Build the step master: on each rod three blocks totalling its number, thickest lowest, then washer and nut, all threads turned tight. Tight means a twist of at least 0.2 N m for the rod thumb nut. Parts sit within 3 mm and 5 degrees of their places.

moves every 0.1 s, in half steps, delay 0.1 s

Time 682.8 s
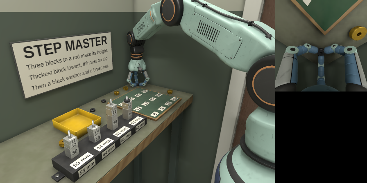C523 R501590493503600502406502535018t500483633i515509632m485509633e536496420

R500486500i496498497
R500472494t500503499i496497498m504497498
R497460482
R491458459m504498498
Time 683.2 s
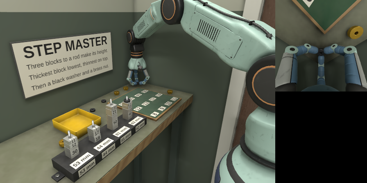C523 R501587493503600502406502535017t500483632i514508632m486508632e536494419

R488460434t500503498i496498498
R484464412
R481466398498500501500
R479466388
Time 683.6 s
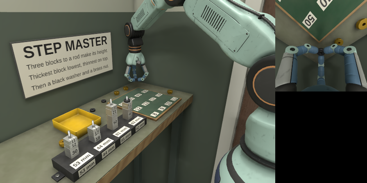C523 R498579480502600503406501535017t500483632i514508632m486508632e536480410

R480466384
R480466384498500501500
R480466384496500501500
R478466384
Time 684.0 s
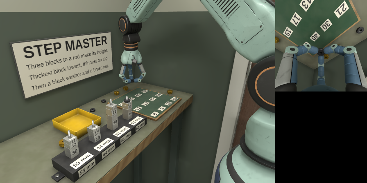C523 R494571455502600502406501535017t500483632i514508632m486508632e537464394

R479466386
R478466384
R479466386496500501500
R479466386
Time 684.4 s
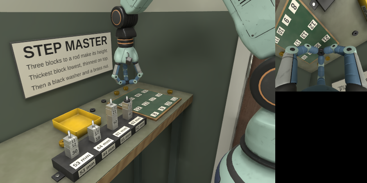C523 R490564429501600502406501535017t500483632i514508632m486508632e541453378

R479466386
R478466384
R478466384
R478470391
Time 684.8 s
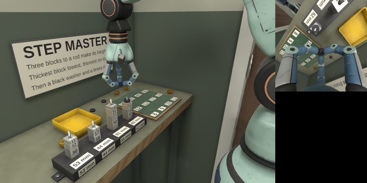C523 R486557404501600501406500535017t500483632i514508632m486508632e546446366

R480476401
R484494423496500501500i496497497
R487508449
R493514475
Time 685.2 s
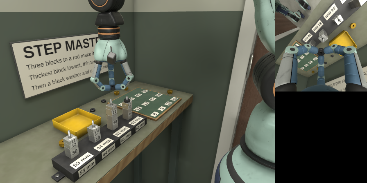C523 R482552383500600501406500535017t500483632i514508632m486508632e551443358

R496512491
hold
hold
hold
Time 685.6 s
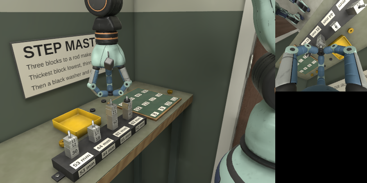C523 R481555380500600500406500535017t500483632i514508632m486508632e549443358

R500504500503500501500
R500508500505500502500
R500510500505500502500
R500512500504500500500
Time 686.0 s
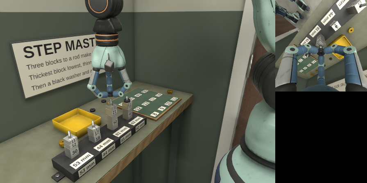C523 R481556380499600502406498535017t500483632i514508632m486508632e549443358

R501512502
R500512500
R500516500
R500522500
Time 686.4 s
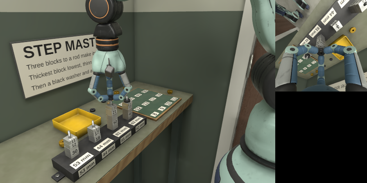C523 R481559380499600504406498535017t500483632i514508632m486508632e548444358

R500520500
R500516500t500502499i497498498m502498499
R500510500t500501500i499499500m501499500
Rt500499500i501501500m499501500
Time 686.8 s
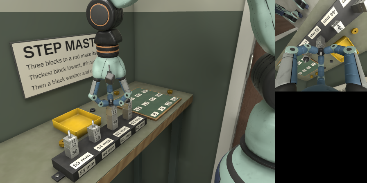C523 R481563380499600504406498535017t500483632i514508632m486508632e546445359

Rt500497500i503502500m497502500
Rt500495500i504502500m496503500
Rt500493500i506503500m494503500
Rt500496500
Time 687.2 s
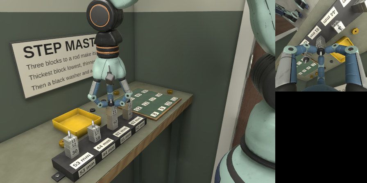C523 R481563380499600504406498535025t500479633i517510632m482510633e546445359

Ri503502500
hold
R500488500
R500474500
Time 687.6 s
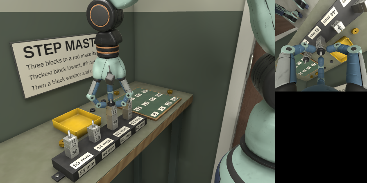C523 R481563380499600504406498535033t500476633i521512632m479512633e546445359

R501458502500498500500
R496454506500494500500m501500500
R487470522500486500500
R476496539499476498500
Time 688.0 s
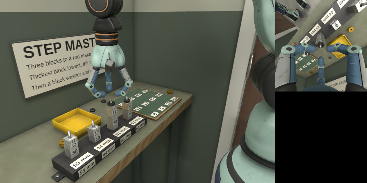C523 R480554381498600504405497531033t500476633i521512632m479512633e550443358

R462522559499456498500
R452540576499436498500
R448552584499420498500
R447554586499412498500
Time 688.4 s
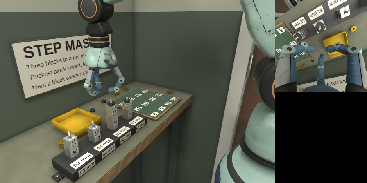C523 R472560395499600502400500494032t500476633i521512632m480512633e541448364

R448558588499410498500
R449560585499412498500
R454564575500426500500
R461566562501442502500
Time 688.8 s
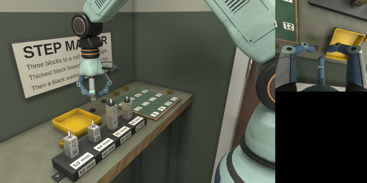C523 R460572413501600499425500434032t500476633i521512632m480512633e525461376

R474558540501466502500
R487546522501484502500
R495528508
R498514501
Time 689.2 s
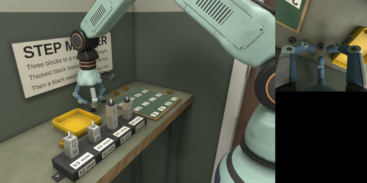C523 R456584421501600499442499418032t500476633i521512632m480512633e517473384

R500506500
R500502500
hold
hold
R499510498
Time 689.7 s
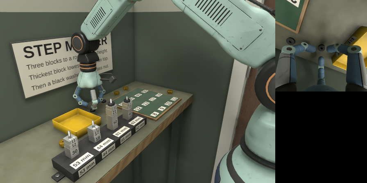C523 R455585421500600499442499419032t500476633i521512632m480512633e517474384

R499522498
R499524498
R500520500501500497500t500505500i496498500m504497500
R500514500
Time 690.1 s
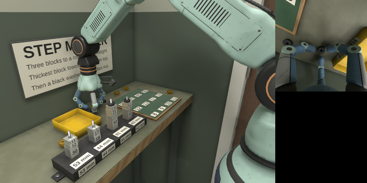C523 R455588421500600499442499419032t500476633i521512632m480512633e515475385

R500508500500500500500t500504500i496498500m504497500
Rt500503500i496498500m505498500
Rt500503500i496498500m505498500
Rt500503500i496498500m504498500
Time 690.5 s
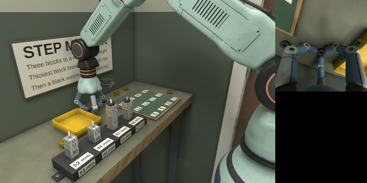C523 R455590421501600500442500419022t500481633i517510633m484509633e515476385

Rt500499500i499500500m501500500
R500500500t500501499i497498498m503498498
R500494500t500503498i495497497m505497497
R500486500
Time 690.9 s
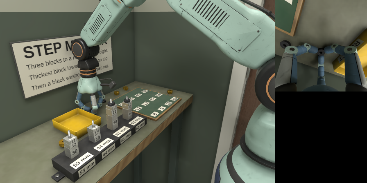C523 R455590421501600500442500419018t500482633i515508633m486508633e515476385

R501470497500498500500
R503456490500494500500
R507444474500490500500
R511438455500486500500
